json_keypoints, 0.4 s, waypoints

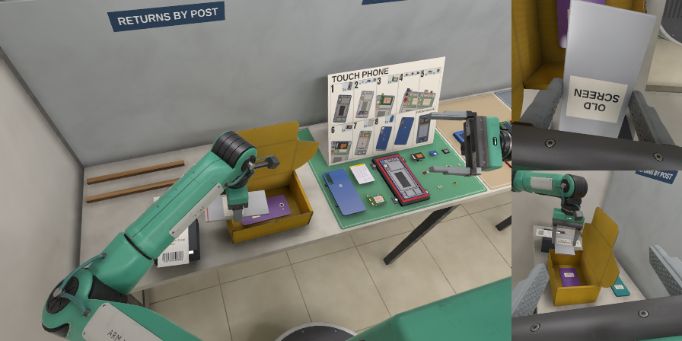R 445 -228 1159, 36 93 -7, 85 -30 43, 110. L 520 206 954, 0 0 -100, -99 11 0, 72. Base. Camera 133 290 1642, 56 -19 -81, -27 -96 4
{"right": {"points": [401.3, -339.1, 1167.6, 389.5, -208.2, 1130.9, 500.1, -247.0, 1187.3]}, "left": {"points": [519.9, 206.2, 1074.5, 474.7, 211.6, 954.3, 566.1, 201.2, 954.6]}, "base": [0.0, 0.0, 0.000]}

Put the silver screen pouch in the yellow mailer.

{"right": {"points": [401.4, -340.4, 1167.4, 389.7, -209.4, 1130.8, 500.2, -248.3, 1187.2]}, "left": {"points": [542.0, 109.4, 1053.9, 497.4, 109.7, 933.8, 587.6, 109.9, 934.1]}, "base": [-0.1, 0.1, 0.000]}
